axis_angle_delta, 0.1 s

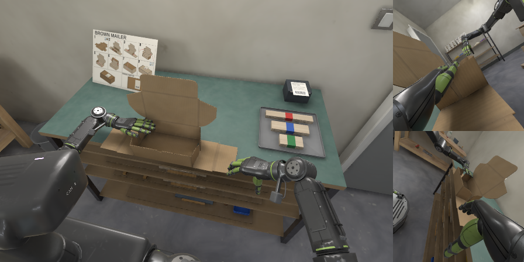R 399 -335 879, 5 16 -99, 38 91 16, 96, tips 15 -12 123, 21 106 124, 4 106 125, -13 107 121, -28 104 102. L 547 135 817, -10 -63 -77, 0 77 -63, 28, tips 55 -104 74, 26 -141 100, 5 -153 101, -18 -145 98, -41 -125 83. Base. Camera -10 -272 1564, 66 17 -73, 23 -97 -2

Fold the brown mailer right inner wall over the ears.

right position: 0.0 0.0 0.0; thumb: 1.1 0.7 0.2; index: 0.0 0.5 -0.2; middle: 0.0 0.2 0.0; ring: 0.0 0.0 0.0; little: 0.0 0.0 0.0
left position: -0.2 -0.1 -1.1; rotation: 0.36 0.93 0.03 1.7; gripper: 3.1; thumb: 0.2 0.2 0.1; index: 0.1 -0.1 -0.2; middle: 0.0 0.0 0.0; ring: 0.0 0.1 -0.1; little: -0.2 -0.1 -0.3
base: 0.0 0.0 0.0
